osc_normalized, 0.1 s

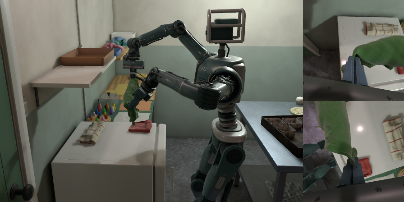R 499 14 353, 2 17 -99, 99 -15 0, 2. L 480 256 303, 61 -18 -77, -28 -96 1, 2. Base. Camera 291 1581 773, 6 -95 -32, -100 -7 0

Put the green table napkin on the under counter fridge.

[-0.004, -0.001, 0.011, -0.025, 0.004, 0.004, 0.99, -0.002, 0.002, -0.010, 0.001, -0.001, -0.016, 1.00, 0.000, 0.000, 0.000]
